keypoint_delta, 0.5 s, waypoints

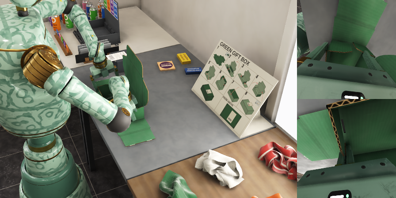R -78 1060 1315, 26 96 12, -41 0 91, 2. L -215 1014 1525, 18 98 5, 90 -18 40, 110. Base. Camera 1903, 0 59 81, 100 1 0

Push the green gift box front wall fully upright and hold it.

R503504500492502505496501497 L504512502493503497501498500 B500500500
